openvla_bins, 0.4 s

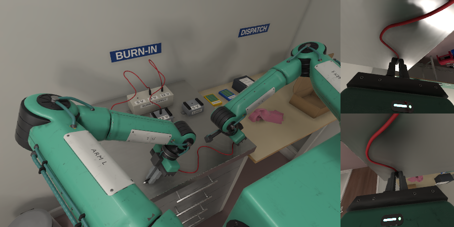R 292 113 836, 49 45 75, -46 -59 66, 10. L -69 233 690, -52 79 33, 48 59 -65, 10. Base. Camera 648, 2 -75 -66

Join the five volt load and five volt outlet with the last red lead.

128 114 118 127 127 129 1 127 113 118 129 129 127 0 128 128 128
